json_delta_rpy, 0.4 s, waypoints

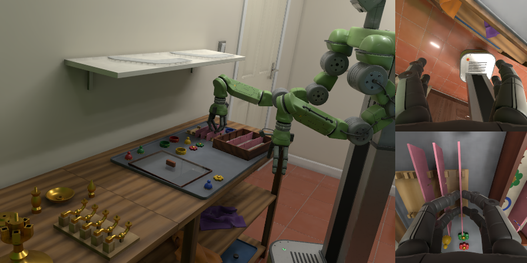R 603 -226 49, 0 0 -100, -86 50 0, 0, tips 18 -6 146, 18 7 146, -18 7 146, -18 -6 146. L 363 218 86, 0 0 -100, 0 -100 0, 126, tips 18 74 147, 18 -74 147, -18 -74 147, -18 74 147. Base. Camera 688 1586 657, 1 -95 -33, -99 -4 11

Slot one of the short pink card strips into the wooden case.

{"right": {"position": {"x": 0.0, "y": 0.0, "z": 10.0}, "rotation": {"roll": 0.2, "pitch": -0.1, "yaw": 0.0}, "thumb": {"thumb_x": 0.0, "thumb_y": 13.0, "thumb_z": -7.0}, "index": {"index_x": 0.0, "index_y": -19.9, "index_z": -10.9}, "middle": {"middle_x": 0.0, "middle_y": -18.0, "middle_z": -8.8}, "ring": {"ring_x": 0.0, "ring_y": 18.7, "ring_z": -9.6}}, "left": {"position": {"x": 0.1, "y": -0.2, "z": -0.5}, "rotation": {"roll": 0.0, "pitch": -0.1, "yaw": 0.0}}, "base": {"forward": 0.2, "left": 0.5, "turn_left": 0.0}}
